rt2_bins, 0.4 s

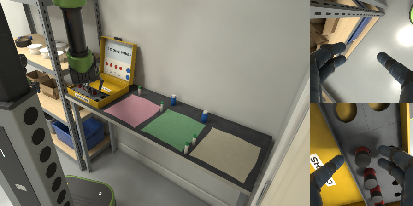R 460 -26 59, -2 1 -100, -83 56 2, 53, tips 0 -37 145, 12 34 147, -12 34 146. L 269 251 82, 47 8 -88, -87 -15 -48, 50, tips 0 34 145, 12 -32 147, -12 -32 147. Base. Camera -578 -662 718, 82 19 -54, 24 -97 2

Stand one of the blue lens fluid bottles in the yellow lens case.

0 128 128 139 128 128 128 149 128 129 128 128 128 128 128 128 128 128 128 128 128 128 128 154 128 128 128 128 128 128 128 128 128 128 128 128
